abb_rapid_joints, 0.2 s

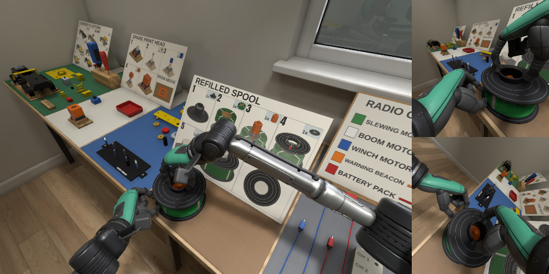R joints 58 26 -59 100 51 -67 7, 505 37 78, 1 0 -100, 59 81 1, 51, tips 15 15 124, 24 80 125, 7 80 125, -10 42 56, -22 42 51. L joints 0 35 -30 123 -19 -43 92, 480 109 21, 46 -48 -75, -87 -40 -28, 9, tips 16 -30 124, 15 -64 125, 6 -44 74, -10 -40 66, -22 -39 59. Torso joints 221. Base. Camera 156 -6 519, 77 -6 -63, -7 -100 1
T_ROB_R: MoveAbsJ [58.2,25.6,-59.3,100.1,50.7,-66.9,6.7], vmax, fine, tool0;
T_ROB_R: g_MoveTo 50.6;
T_ROB_R: Set_thumb [15.2,14.6,124.3];
T_ROB_R: Set_index [24.3,79.9,125.5];
T_ROB_R: Set_middle [6.6,80.4,125.3];
T_ROB_R: Set_ring [-10.0,42.2,56.0];
T_ROB_R: Set_little [-21.9,42.1,50.6];
T_ROB_L: MoveAbsJ [-0.1,35.4,-29.6,122.9,-19.1,-43.4,91.9], vmax, fine, tool0;
T_ROB_L: g_MoveTo 8.5;
T_ROB_L: Set_thumb [15.5,-30.3,123.9];
T_ROB_L: Set_index [15.4,-64.0,125.4];
T_ROB_L: Set_middle [6.4,-43.6,74.5];
T_ROB_L: Set_ring [-10.2,-40.4,66.3];
T_ROB_L: Set_little [-21.5,-38.7,59.4];
Set_torso [220.6];
Set_base [0.0,0.0,0.0];

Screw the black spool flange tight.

T_ROB_R: MoveAbsJ [55.2,21.7,-60.2,104.8,28.4,-78.1,38.9], vmax, fine, tool0;
T_ROB_R: g_MoveTo 35.5;
T_ROB_R: Set_thumb [16.9,36.7,120.3];
T_ROB_R: Set_index [22.8,68.9,124.3];
T_ROB_R: Set_middle [6.3,68.4,122.9];
T_ROB_R: Set_ring [-10.5,41.7,56.7];
T_ROB_R: Set_little [-21.5,42.1,50.5];
T_ROB_L: MoveAbsJ [0.0,34.8,-29.9,122.1,-19.7,-43.2,92.0], vmax, fine, tool0;
T_ROB_L: g_MoveTo 9.8;
T_ROB_L: Set_thumb [14.7,-29.0,124.3];
T_ROB_L: Set_index [14.5,-64.2,125.8];
T_ROB_L: Set_middle [6.3,-43.5,74.5];
T_ROB_L: Set_ring [-10.3,-40.5,66.5];
T_ROB_L: Set_little [-21.3,-38.7,59.4];
Set_base [0.1,0.0,0.0];
